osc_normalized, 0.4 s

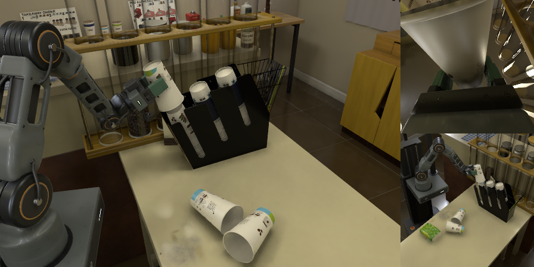R 380 379 1187, 87 23 44, -26 97 0, 61. Base. Camera 394 -539 1567, 10 84 -54, 99 -14 -3

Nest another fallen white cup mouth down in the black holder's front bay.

[0.083, 0.004, -0.181, -0.011, -0.029, 0.000, -0.28, 0.000, 0.000, 0.000]
